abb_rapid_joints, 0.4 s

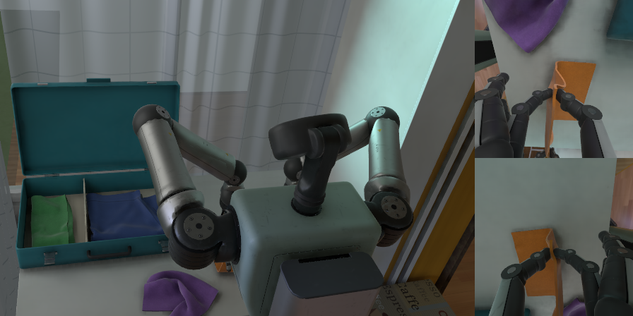R joints 106 28 -127 128 -66 -6 4, 381 -181 129, 0 -14 -99, -100 -1 0, 0, tips 0 -11 143, 23 77 145, 0 5 143, -23 89 140. L joints 107 13 -125 122 -51 -3 14, 381 31 132, 0 -8 -100, 100 1 0, 0, tips 0 10 145, 23 -78 145, 0 -8 148, -23 -87 142. Torso joints 785. Base. Camera -670 447 1320, 76 -28 -59, -26 -96 13
T_ROB_R: MoveAbsJ [105.9,27.8,-127.3,127.6,-65.8,-5.6,3.5], vmax, fine, tool0;
T_ROB_R: g_MoveTo 0.0;
T_ROB_R: Set_thumb [0.0,-11.1,142.6];
T_ROB_R: Set_index [23.0,77.3,145.0];
T_ROB_R: Set_middle [0.0,5.3,142.6];
T_ROB_R: Set_ring [-23.0,89.2,139.9];
T_ROB_L: MoveAbsJ [106.7,13.0,-124.5,121.7,-51.1,-2.5,13.7], vmax, fine, tool0;
T_ROB_L: g_MoveTo 0.0;
T_ROB_L: Set_thumb [0.0,9.7,145.4];
T_ROB_L: Set_index [23.0,-77.5,145.0];
T_ROB_L: Set_middle [0.0,-7.5,147.5];
T_ROB_L: Set_ring [-23.0,-86.6,141.6];
Set_torso [785.3];
Set_base [0.0,0.0,0.0];

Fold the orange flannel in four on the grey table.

T_ROB_R: MoveAbsJ [105.5,28.0,-127.3,125.4,-65.5,-3.8,1.7], vmax, fine, tool0;
T_ROB_R: Set_thumb [0.0,10.2,130.5];
T_ROB_R: Set_index [23.0,78.2,144.8];
T_ROB_R: Set_middle [0.0,-23.2,124.0];
T_ROB_R: Set_ring [-23.0,89.4,140.0];
T_ROB_L: MoveAbsJ [106.1,13.1,-124.8,119.7,-51.0,-0.3,12.0], vmax, fine, tool0;
T_ROB_L: Set_thumb [0.0,-19.8,127.5];
T_ROB_L: Set_index [23.0,-77.6,144.9];
T_ROB_L: Set_middle [0.0,34.9,116.4];
T_ROB_L: Set_ring [-23.0,-89.4,139.4];
Set_base [-0.2,0.0,0.0];
